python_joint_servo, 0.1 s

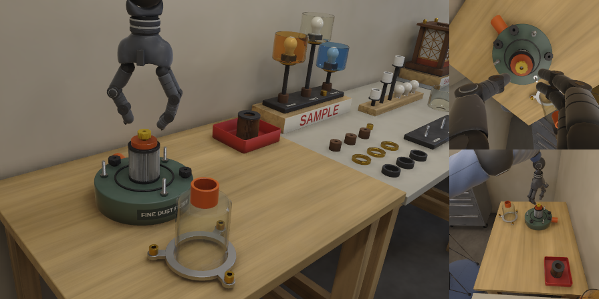R joints 114 13 -118 79 -73 27 -48, 884 -23 999, -1 0 -100, -93 -38 0, 52, tips 0 -38 177, 15 36 178, -15 36 179. Torso joints 636. Camera 387 713 1345, 35 -83 -43, -91 -41 7
arm.servo_j([1.982, 0.233, -2.052, 1.383, -1.270, 0.465, -0.832])
arm.gripper.move(0.052)
arm.move_thumb(0.000, -0.038, 0.177)
arm.move_index(0.015, 0.036, 0.178)
arm.move_middle(-0.015, 0.036, 0.179)
torso.move(0.636)

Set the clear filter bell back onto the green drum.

arm.servo_j([2.002, 0.236, -2.024, 1.501, -1.262, 0.440, -0.859])
arm.gripper.move(0.062)
arm.move_thumb(0.000, -0.043, 0.177)
arm.move_index(0.015, 0.042, 0.178)
arm.move_middle(-0.015, 0.042, 0.178)
